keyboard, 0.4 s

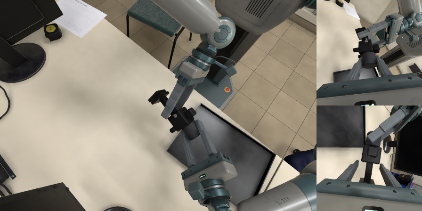R 68 476 158, -37 72 -59, -55 -68 -48, 82. L 130 473 95, -8 45 89, 61 -68 40, 51. Camera 633, 4 94 35, 100 -4 0

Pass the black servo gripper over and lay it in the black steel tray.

R> d21 r1 s24 k6 q7 l5 L> x10
